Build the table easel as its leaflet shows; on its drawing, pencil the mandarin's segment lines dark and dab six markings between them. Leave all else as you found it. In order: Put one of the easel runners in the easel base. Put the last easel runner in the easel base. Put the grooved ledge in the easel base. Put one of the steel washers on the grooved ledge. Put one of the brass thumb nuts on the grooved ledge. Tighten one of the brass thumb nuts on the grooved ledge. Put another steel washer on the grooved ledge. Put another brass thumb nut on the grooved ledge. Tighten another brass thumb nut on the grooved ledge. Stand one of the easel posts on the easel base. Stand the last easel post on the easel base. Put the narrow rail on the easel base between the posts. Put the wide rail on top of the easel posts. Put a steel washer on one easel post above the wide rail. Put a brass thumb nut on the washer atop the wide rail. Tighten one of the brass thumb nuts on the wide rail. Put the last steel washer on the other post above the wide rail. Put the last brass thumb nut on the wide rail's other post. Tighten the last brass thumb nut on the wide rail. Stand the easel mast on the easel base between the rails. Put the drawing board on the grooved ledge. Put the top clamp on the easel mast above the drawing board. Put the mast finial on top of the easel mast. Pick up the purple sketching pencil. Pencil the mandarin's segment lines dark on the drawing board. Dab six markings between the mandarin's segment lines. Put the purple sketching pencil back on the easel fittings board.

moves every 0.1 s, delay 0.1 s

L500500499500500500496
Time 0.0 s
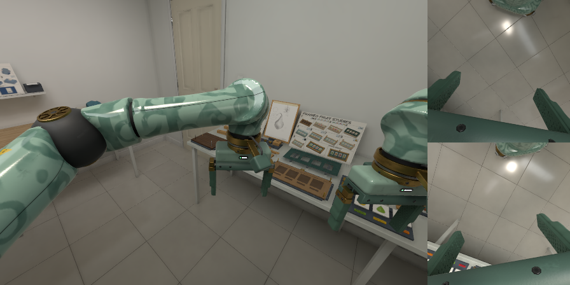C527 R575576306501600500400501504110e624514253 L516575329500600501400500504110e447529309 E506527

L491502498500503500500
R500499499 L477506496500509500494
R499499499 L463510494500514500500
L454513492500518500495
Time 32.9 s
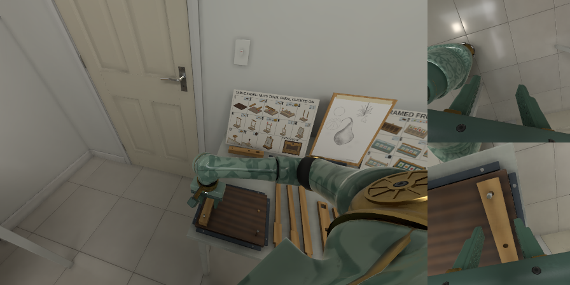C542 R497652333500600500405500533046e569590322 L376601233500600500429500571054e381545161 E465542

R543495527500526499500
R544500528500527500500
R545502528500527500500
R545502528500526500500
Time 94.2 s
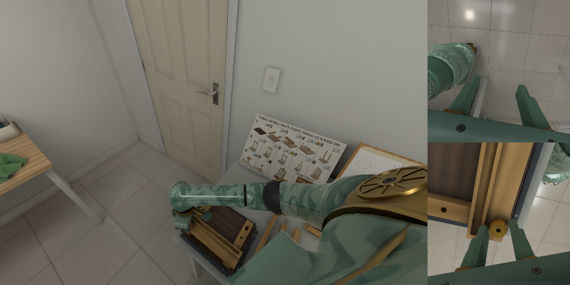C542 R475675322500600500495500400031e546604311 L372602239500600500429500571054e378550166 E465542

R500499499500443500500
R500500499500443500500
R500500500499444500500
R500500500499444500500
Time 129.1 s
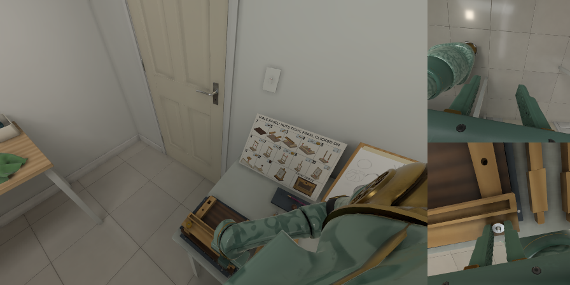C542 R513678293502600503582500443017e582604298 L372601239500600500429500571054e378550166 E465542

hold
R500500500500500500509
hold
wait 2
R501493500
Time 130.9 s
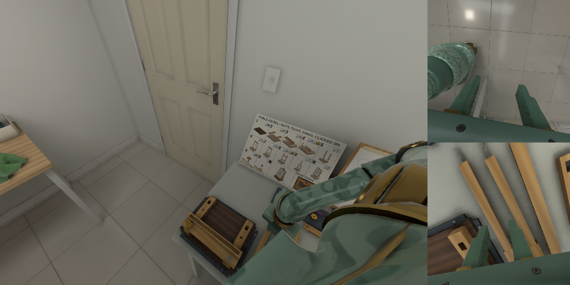C542 R559671313501600502565501424029e610567308 L372601239500600500429500571054e378550166 E465542

R549504522500507500503
R549504521500508500500
R550503521500508501500
R550503522499508501500
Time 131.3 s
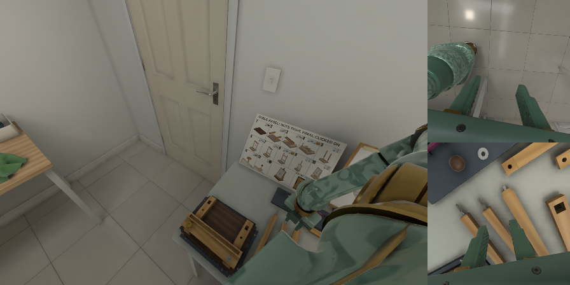C542 R580673323501600501556500417032e612555310 L372601239500600500429500571054e378550166 E465542

R550503521499508500500
R549505521500508500500
R548508521500508500503
R540512518500506500500
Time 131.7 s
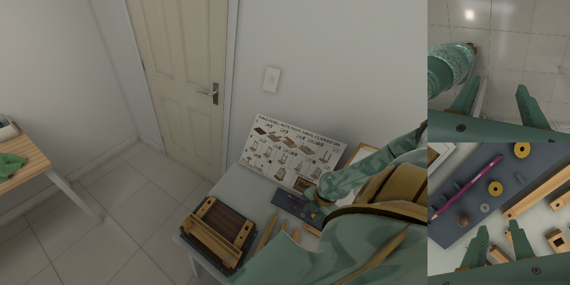C542 R601675332500600500546500411033e612551311 L372601239500600500429500571054e378550166 E465542

R523515510500503500500
R509515503
R502509501500500500500
R500504500
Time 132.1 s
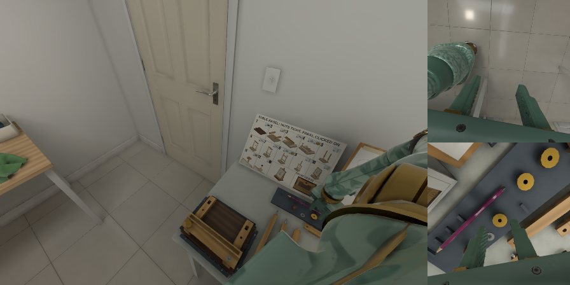C542 R610681336500600500542500409035e612558309 L372601239500600500429500571054e378550166 E465542

hold
hold
hold
R501505499
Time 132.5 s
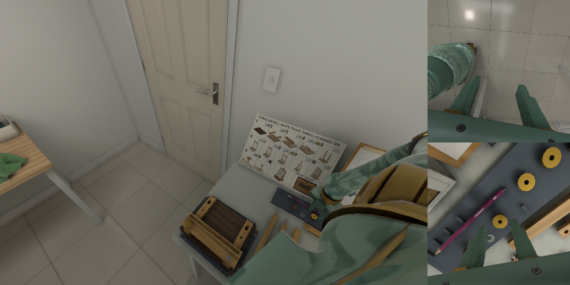C542 R610681336500600500542500409035e612559308 L372601239500600500429500571054e378550166 E465542

R502511498
R501515498
R500514500
R500508500
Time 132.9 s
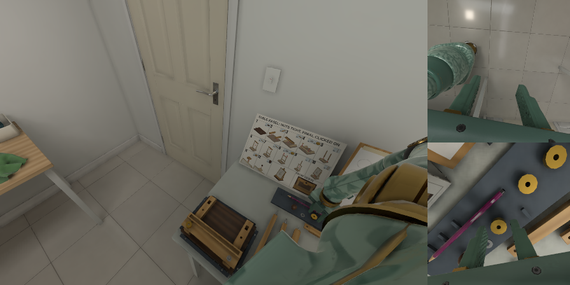C542 R610686335500600500542500409035e612563307 L372601239500600500429500571054e378550166 E465542

hold
hold
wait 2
R500500500500500500465
hold
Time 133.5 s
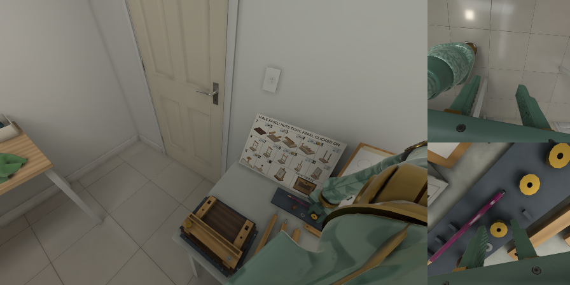C542 R610687335500600500542500409035e611565306 L372601239500600500429500571054e378550166 E465542

hold
hold
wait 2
R499486501500499500500
R496472506500496500500
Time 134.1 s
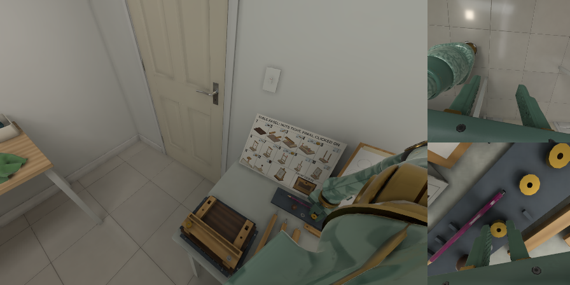C542 R610687335500600500542500409023e611565306 L372601239500600500429500571054e378550166 E465542

R488470518500483500500
R478477531499470500500
R472484538499464500500
R469489538500463501500
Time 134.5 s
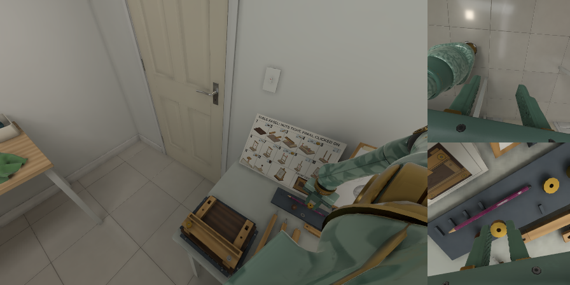C542 R604676345500600500567500426023e612557310 L372601239500600500429500571054e378550166 E465542

R463491526500463501500
R457492510501463500500
R456494491501463500500
R457496477500463500500
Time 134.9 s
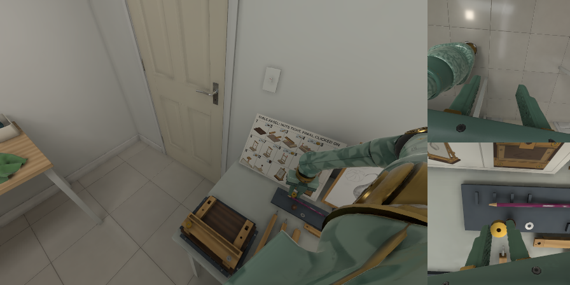C542 R587672353500600500596500472023e609561311 L372601239500600500429500571054e378550166 E465542

R460497469500463500500
R461498467499463500500
R461498466499463501500
R461497466499464501500
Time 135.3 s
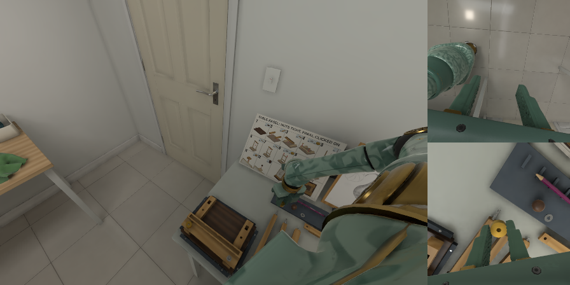C542 R570671340500600500596499527023e609561312 L372601239500600500429500571054e378550166 E465542

R462497466500464500500
R462497467500463500500
R461498467499463500500
R461498466499463500500
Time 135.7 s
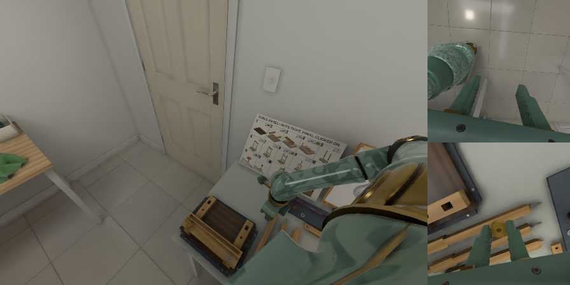C542 R554670326500600501568499573023e608566311 L372601239500600500429500571054e378550166 E465542

R461498466500463500500
R461497467500463500500
R461497467499464500500
R461498466499464500500
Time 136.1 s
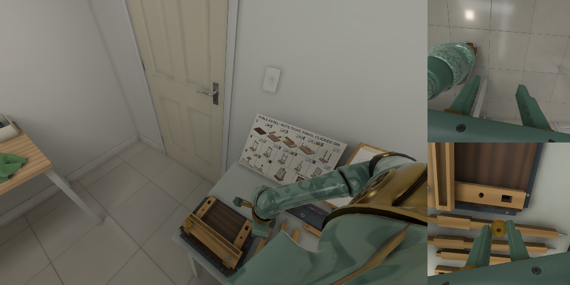C542 R537669312500600501519499598023e602578310 L372601239500600500429500571054e378550166 E465542

R461498466499463500500
R463499468499465500500
R473503476499474500500
R484506486500485501500
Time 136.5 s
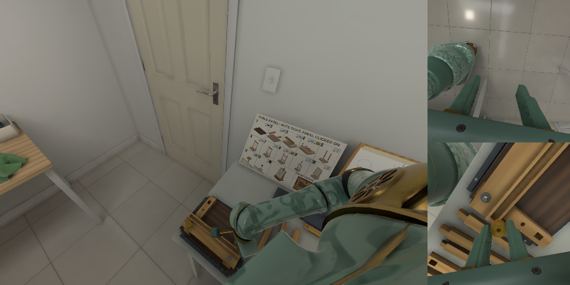C542 R521668298500600500468500595023e591590309 L372601239500600500429500571054e379550166 E465542

R493505493500493501500
R498502497
R499500499500499500500
hold
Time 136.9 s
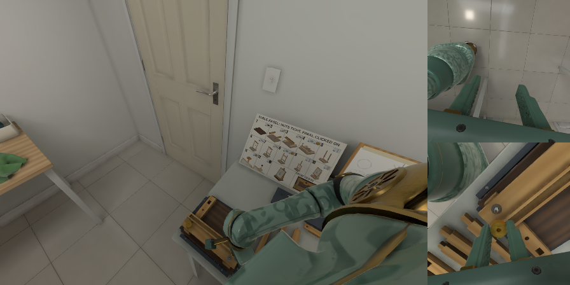C542 R518670296500600500459500591023e587594309 L372601239500600500429500571054e378550166 E465542

R500500500
hold
R500500500
R493504496
R487508493
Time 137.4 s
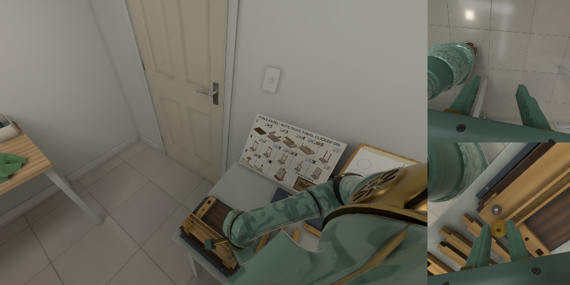C542 R518670296500600500458500591023e587594309 L372601239500600500429500571054e378550166 E465542

R489506495
R495502498
hold
hold
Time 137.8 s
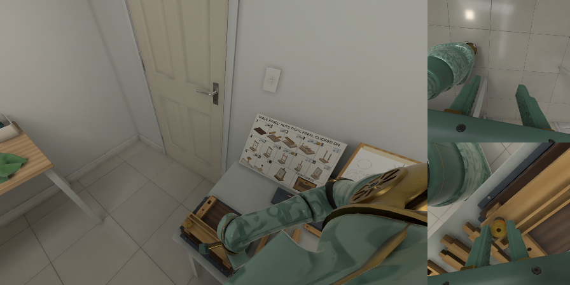C542 R514673294500600500458500591023e583598307 L372601239500600500429500571054e379550166 E465542

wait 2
R500500500
R500501500
R500502500
R500503500
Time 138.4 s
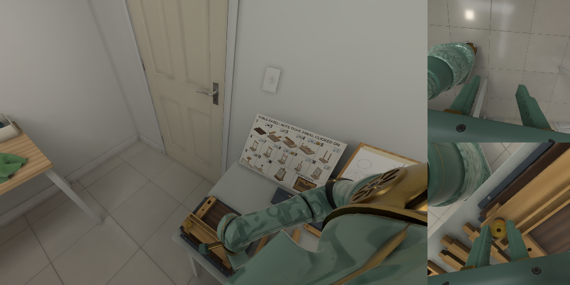C542 R514673294500600500458500591023e583598307 L372601239500600500429500571054e378550166 E465542

R500505500
R500505500
R501504500
R501505500
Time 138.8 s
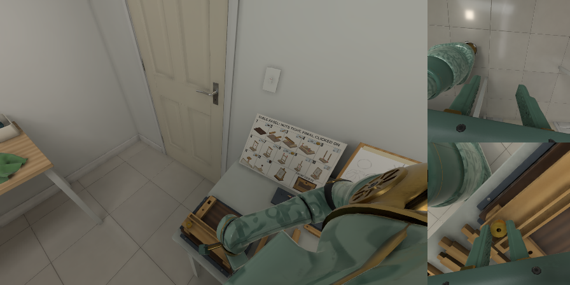C542 R514675294500600500458500591023e582598307 L372601239500600500429500571054e378550166 E465542

hold
R500500500
hold
hold
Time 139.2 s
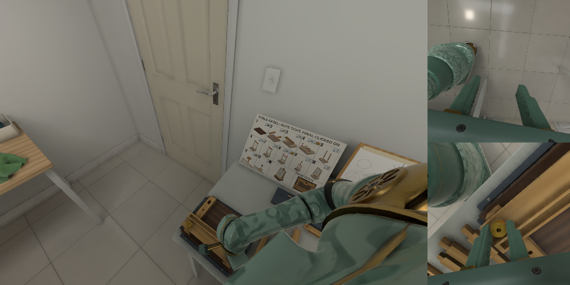C542 R514675294500600500458500591023e582598307 L372602239500600500429500571054e378550167 E465542

hold
hold
R500500500500523500500
R500500500500546500500
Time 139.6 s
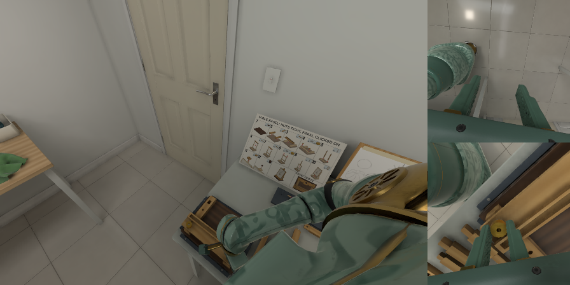C542 R514675294500600500461500592023e582598307 L372601239500600500429500571054e378550166 E465542

R500500500501556500500
R500500500501556500500e505509480
R500500500501556500500
R500500500501556500500
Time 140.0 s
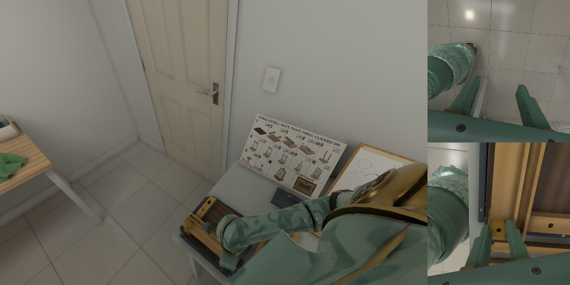C542 R514675294500600500540500592023e584601301 L372602239500600500429500571054e378550166 E465542

R500500501501556500500e503510477
R501500501501556500500
R501500501501557500500
R501500501501556500500e499511472
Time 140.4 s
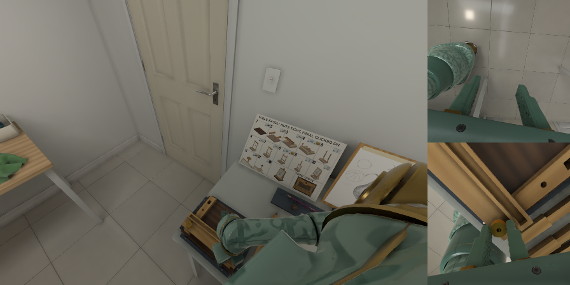C542 R514675294500600500595500533023e585605292 L372602239500600500429500571054e379550167 E465542

R501500501501556500500
R501500501501556499500
R501500501501556499500
R501500500501556500500e490510461
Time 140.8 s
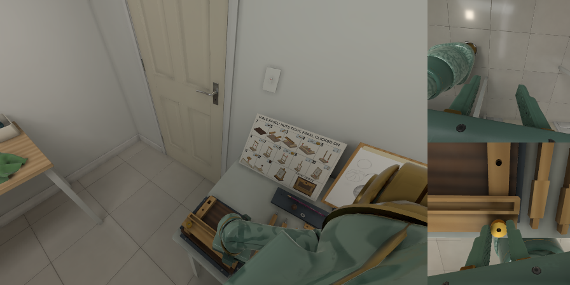C542 R514675294500600500588500452023e585610279 L372601239500600500429500571054e378550166 E465542

R501500500501556500500
R501500500501556499500
R501500500501556499500
R502500500501557500500
